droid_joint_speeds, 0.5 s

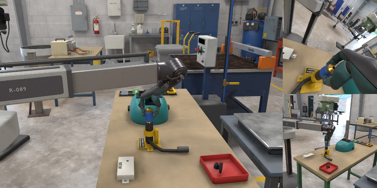R joints -34 90 287 30 -113 -125, 574 444 149, 0 0 -100, -97 26 0, 32, tips 15 23 122, 24 70 124, 7 70 123, -8 32 78, -18 32 70. Torso joints 699. Camera 731 -547 553, -18 94 -30, 98 19 -1

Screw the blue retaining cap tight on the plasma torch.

[0.10, -0.01, -0.128, 0.26, 0.70, 1.06, 0.86, 0.004, 0.034, -0.011, -0.002, -0.019, -0.006, -0.002, -0.020, -0.006, 0.002, -0.002, -0.012, 0.004, -0.004, -0.015, 0.000]
